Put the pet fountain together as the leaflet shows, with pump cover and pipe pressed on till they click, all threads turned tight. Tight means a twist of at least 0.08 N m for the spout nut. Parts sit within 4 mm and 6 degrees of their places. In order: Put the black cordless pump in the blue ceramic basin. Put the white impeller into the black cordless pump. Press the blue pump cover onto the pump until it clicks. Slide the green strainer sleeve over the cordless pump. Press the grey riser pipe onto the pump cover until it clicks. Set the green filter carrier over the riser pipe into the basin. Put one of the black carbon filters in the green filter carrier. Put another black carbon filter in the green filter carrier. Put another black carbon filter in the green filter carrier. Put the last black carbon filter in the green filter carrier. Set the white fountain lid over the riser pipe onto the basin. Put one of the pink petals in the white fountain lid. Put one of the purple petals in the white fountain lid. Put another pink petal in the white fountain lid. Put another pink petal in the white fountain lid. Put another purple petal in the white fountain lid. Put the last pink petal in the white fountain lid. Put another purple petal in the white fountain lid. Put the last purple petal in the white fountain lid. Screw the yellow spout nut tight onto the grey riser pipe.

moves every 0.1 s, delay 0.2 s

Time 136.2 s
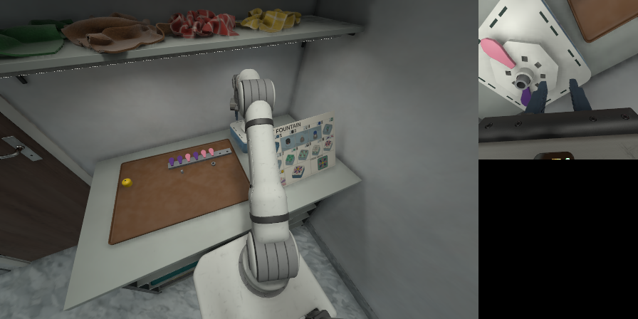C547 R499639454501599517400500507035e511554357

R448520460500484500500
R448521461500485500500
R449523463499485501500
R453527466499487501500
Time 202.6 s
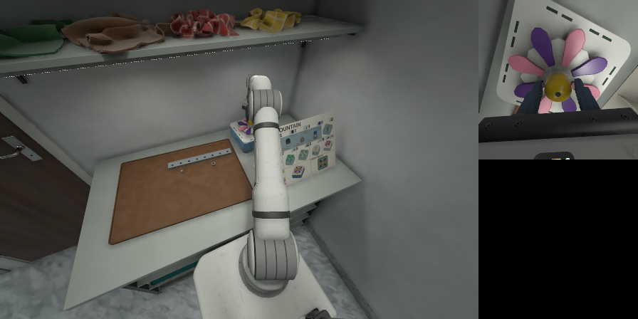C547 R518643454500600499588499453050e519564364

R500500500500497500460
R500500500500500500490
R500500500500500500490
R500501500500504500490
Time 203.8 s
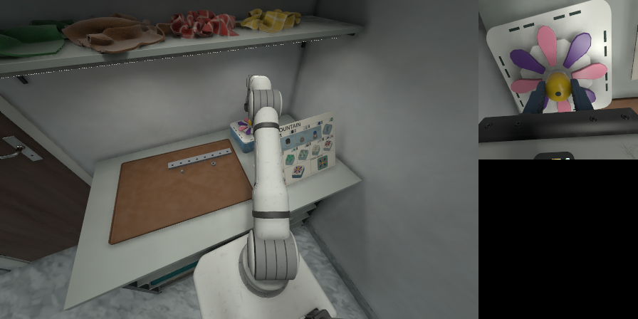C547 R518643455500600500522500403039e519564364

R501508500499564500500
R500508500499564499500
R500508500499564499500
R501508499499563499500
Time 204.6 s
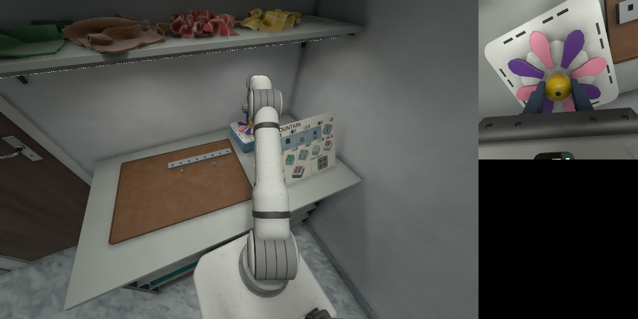C547 R518643455500600500400500497039e519564364

R500508499499563500500
R500508499499563500500
R500508499499563500500
R500508499499564500500
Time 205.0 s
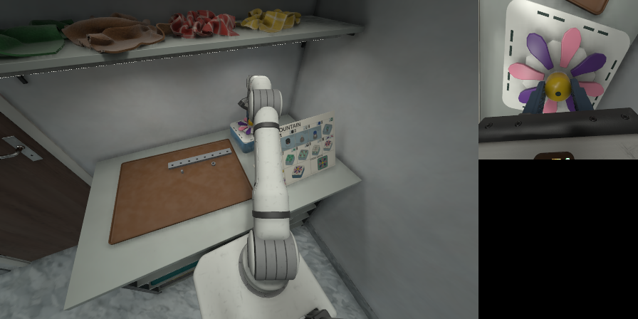C547 R518643455500600500434500575039e519564364

R500508500499564500500
R500508500499563500500
R500506500499563501500
R500504499500563500500
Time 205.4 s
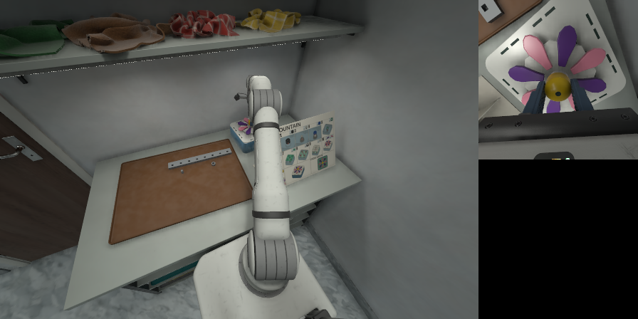C547 R518643455500600500527500596039e519564364

R500503499500564500500
R499501500500560500500
R500501500500539501500
R500501500500516500500
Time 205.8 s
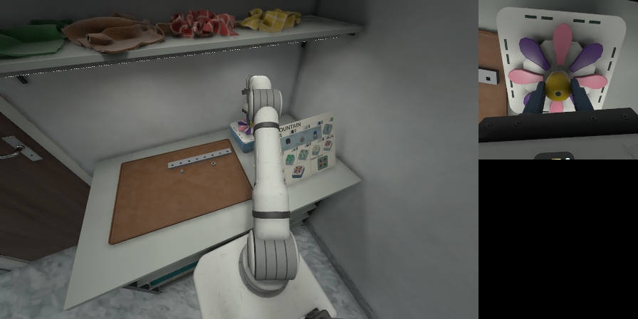C547 R518643454500600500587500550039e519564364

R500501500500503500500
hold
R500501500500500500512
hold
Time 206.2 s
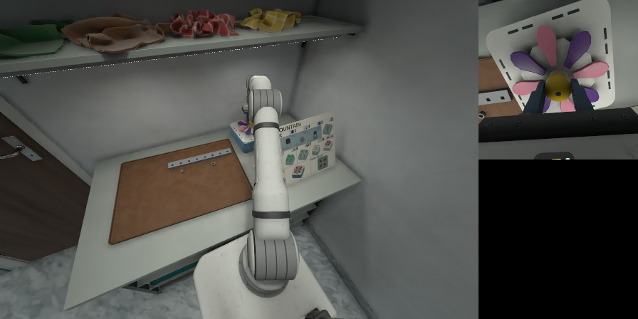C547 R518643454500600500596500528039e519564364

hold
hold
R500499499500496500500
R500499500500477500500
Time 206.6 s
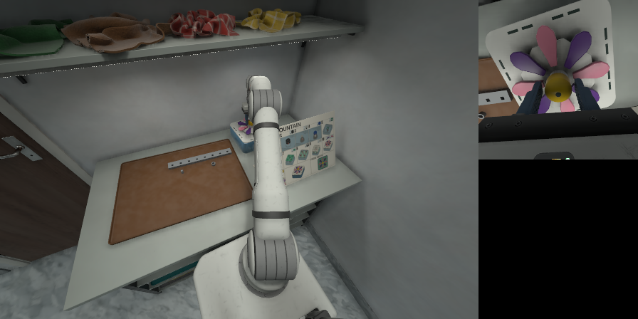C547 R518644454500600500596500528051e519564364

R500500500500456500500
R500500500500445500500
R500500500499442500500
R500499500499442500500
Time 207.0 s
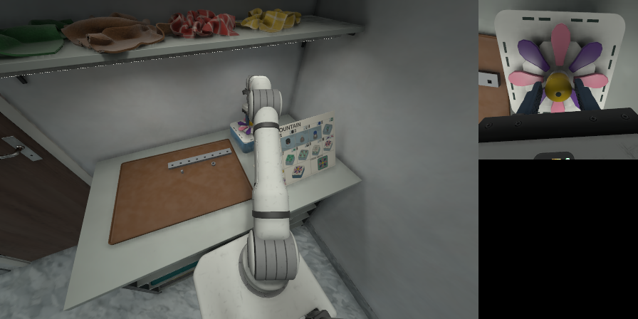C547 R518644454500600500577500564051e519564364

R500500500500441501500
R500500499500441501500
R501499499500442500500
R500500500500442500500
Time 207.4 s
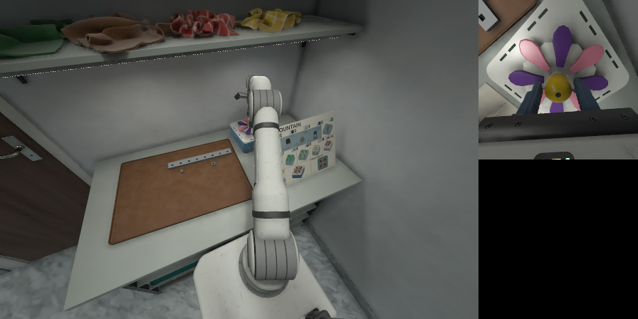C547 R518644454500600500505500600051e519564364

R500500500500442500500
R500500500500442500500
R500499500500442500500
R500499500500441500500
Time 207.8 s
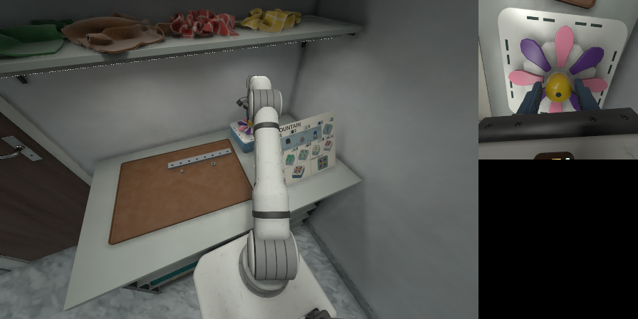C547 R518644454500600500424500565051e519564364

R500500499500441500500
R500500499500442500500
R500500500500442500500
R500500500500442500500
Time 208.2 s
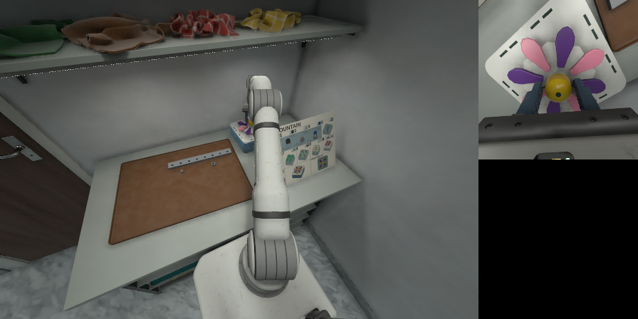C547 R518643454500600500400500498051e519564364

R500500500500441500500
R500499500500441500500
R500499500500442500500
R500500500500442500500
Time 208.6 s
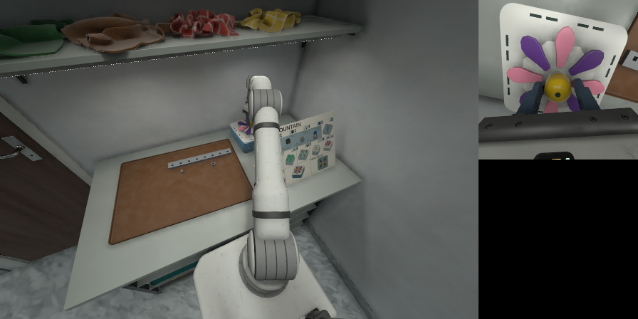C547 R518643454500600500434500425051e519564364

R500500500500442500500
R500500500500442500500
R501499499500445500460
R500499499500464500460
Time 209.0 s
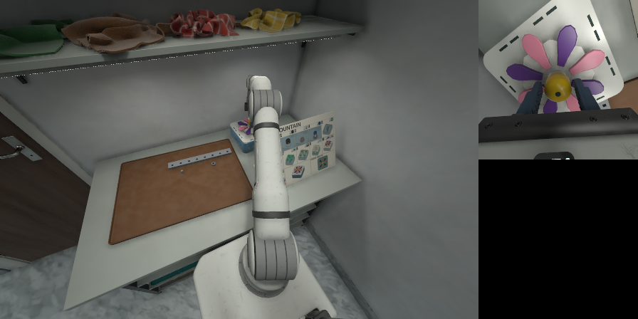C547 R518643454500600499509499400051e519564364

R500499500500485500460
R500500500500498500460
R500500500500500500460
hold
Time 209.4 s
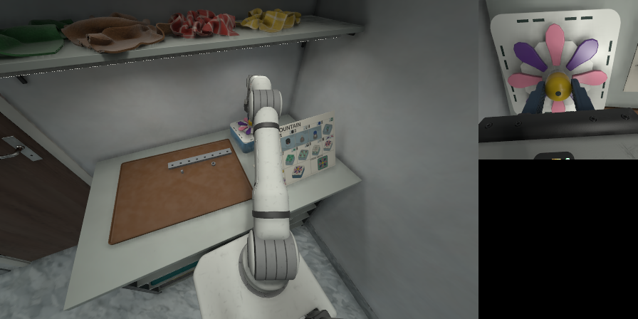C547 R518643454500600499550499413039e519564364

R500501500500504500500
R500505500500523500500
R500510500500544500500
R500515500500556500500
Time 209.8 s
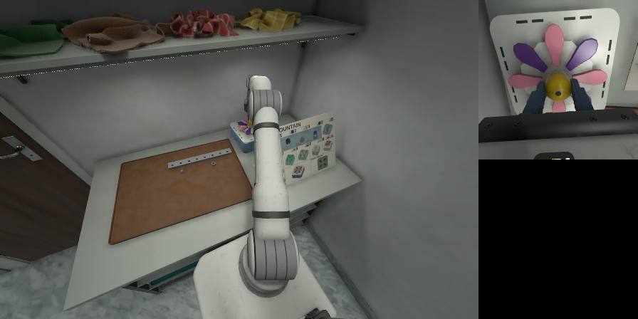C547 R518643454500600499546499411039e519564364

R500519500500559500500
R501522500499559500500
R501524500499559500500
R500524500498559500500
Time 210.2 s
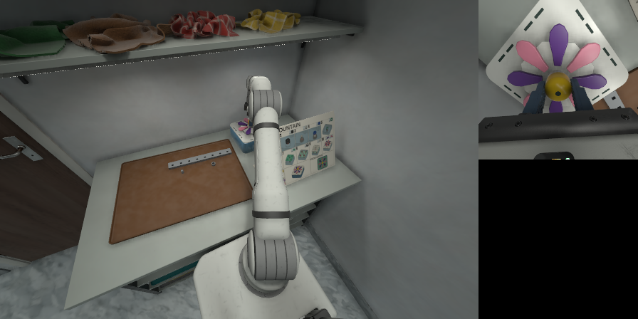C547 R518644455500600501471501404039e519564365

R500522499498559500500
R500521499498559500500
R500520499498560500500
R500520500498560500500
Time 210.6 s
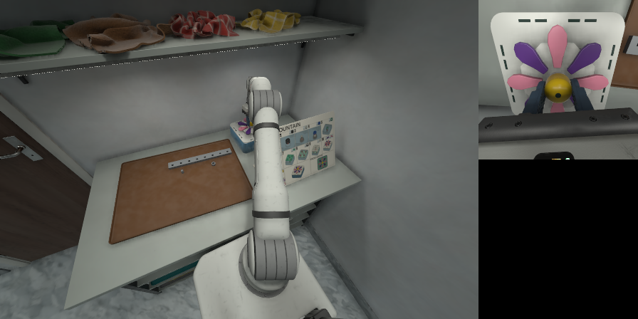C547 R518645455500600501410500456038e519565365

R500520499499560500500
R499520499499559500500
R499520499499559500500
R498520499498560501500
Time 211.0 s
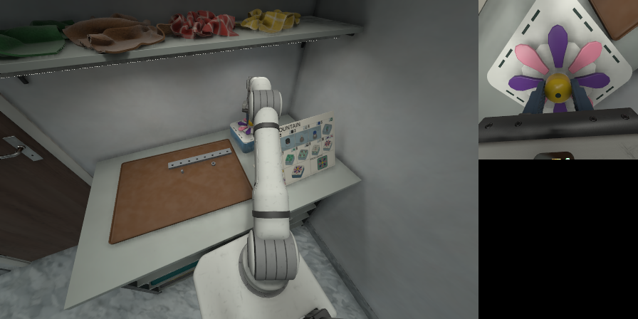C547 R518645455500600501407500536038e519565365

R498520499498560501500
R498520500499560501500
R498520499499560501500
R498520499499560501500
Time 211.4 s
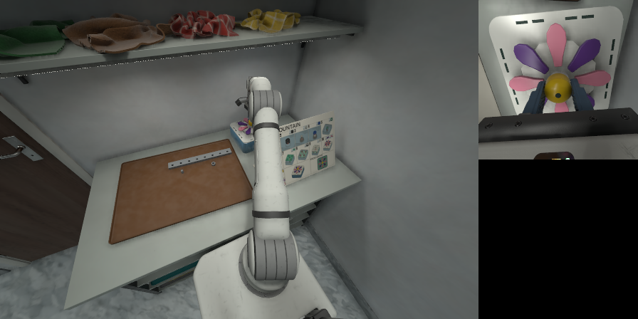C547 R518645455501600501472500596038e519565365

R498520499499559501500
R498520499499559501500
R498520500499560501500
R498520500499560501500
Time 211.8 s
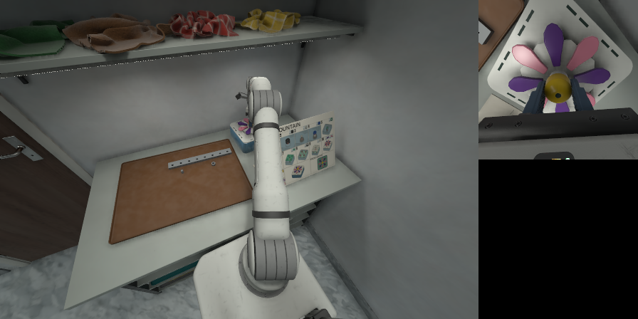C547 R518645455501600501542499591038e519565365

R499520500499556501500
R499520500499537500500
hold
hold
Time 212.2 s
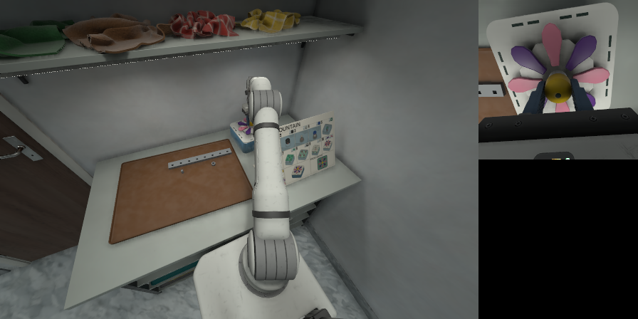C547 R518645455500600501595500531038e519565365

hold
R499514500
R499509500
R499505499
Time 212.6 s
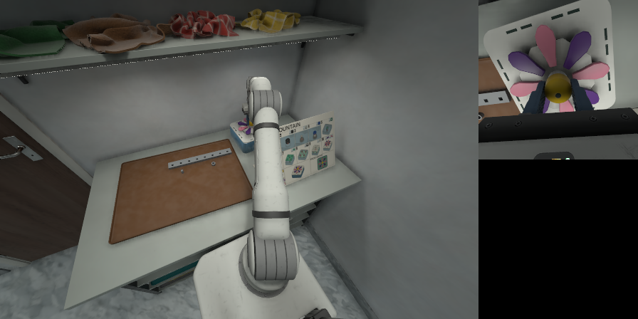C547 R518645455500600501596500529038e519565365

R499501499499501500516
hold
hold
R500500500
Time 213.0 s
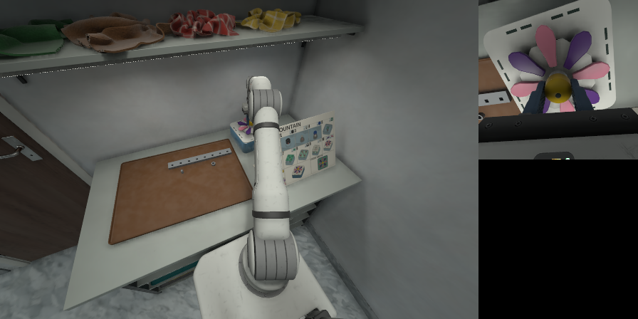C547 R518645454501600500596500528044e519564364

R500499500
hold
R500498500
R500489499
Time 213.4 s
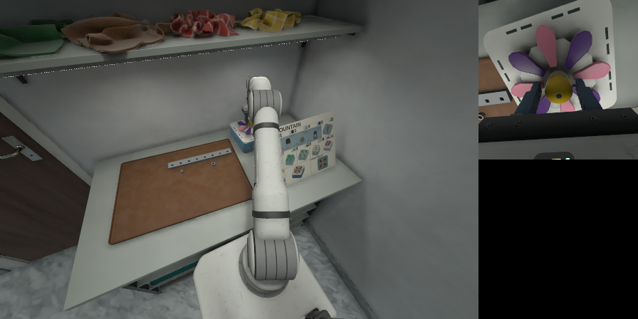C547 R518645454500600499596500528054e519564364

R500478497500500500540
R500467490500500500540
R500462482500500500540
R500464472500500500540
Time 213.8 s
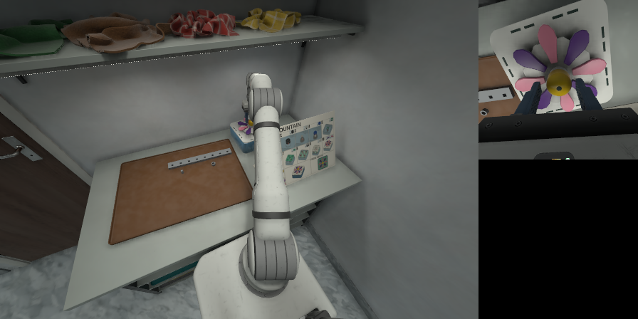C547 R518639453500600499596500528054e519563363

R500472467500500500536
R500484470
R501492477
R500498486
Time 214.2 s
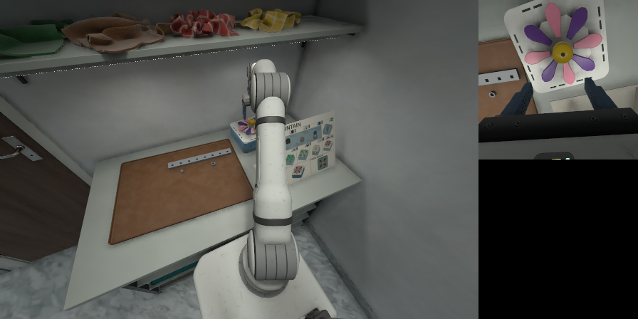C547 R518625441500600500596500528091e519546351

R500499492
hold
hold
hold
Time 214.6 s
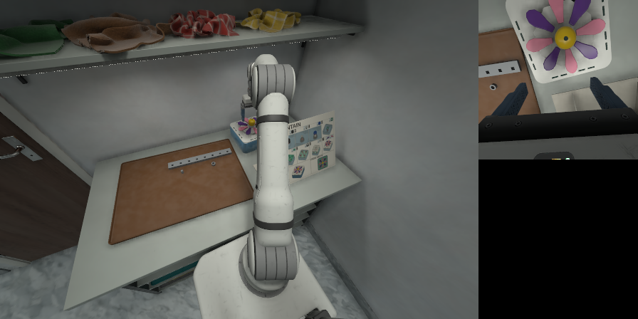C547 R518625437500600500596500528100e519542347

hold
hold
hold
hold
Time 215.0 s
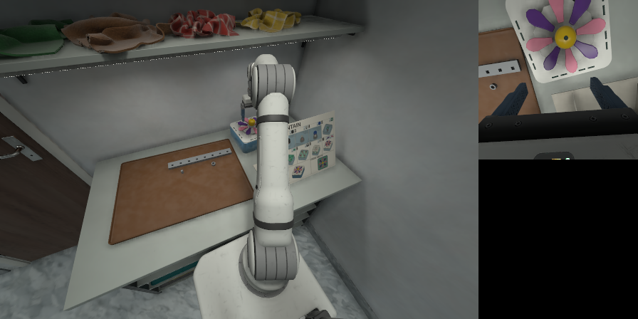C547 R518625437500600499596500528100e519542347

hold
hold
hold
hold
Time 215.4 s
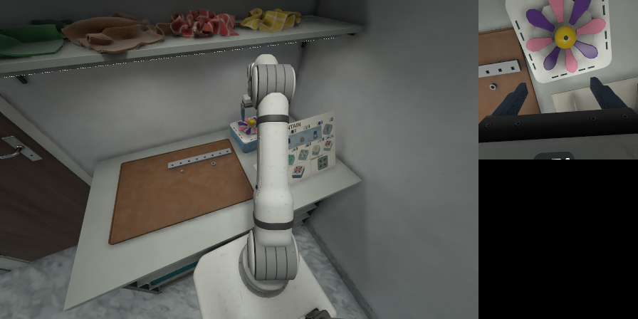C547 R518625437500600499596500528100e519542347

hold
hold
hold
hold
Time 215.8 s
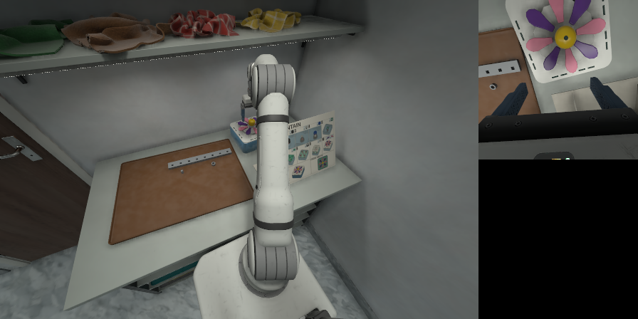C547 R518625437500600499596500528100e519542347

hold
hold
hold
hold
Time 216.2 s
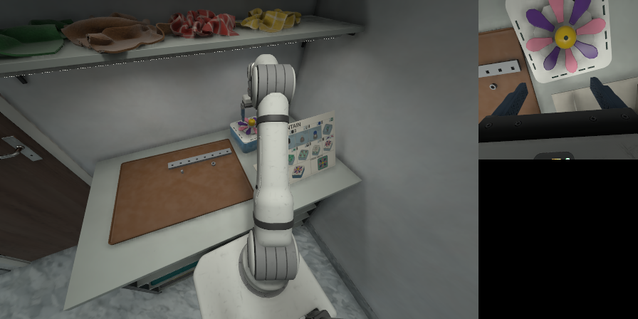C547 R518625437500600499596500528100e519542347

done
